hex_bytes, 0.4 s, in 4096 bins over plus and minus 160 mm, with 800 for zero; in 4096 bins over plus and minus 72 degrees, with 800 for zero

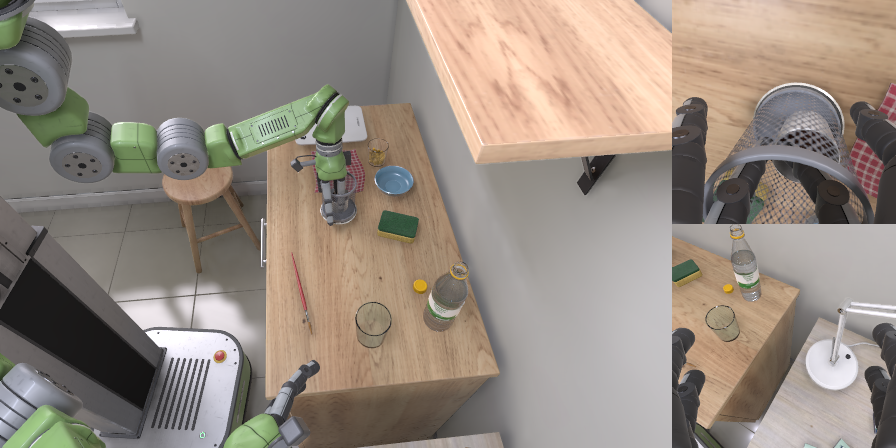R 0 528 94, 64 63 44, 58 -2 -81, 126, tips 18 -74 147, 18 74 147, -18 74 147, -18 -74 147. L -13 782 663, 3 99 -15, -21 16 97, 108, tips 18 58 151, 18 -67 151, -18 -15 156, -18 2 151. Camera 852, 0 80 60, 100 0 0

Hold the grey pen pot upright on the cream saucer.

8008008008008008000008008008008008008008008008008008008007FF7D16D38008008002568008108008007F27FF80080080080081180A
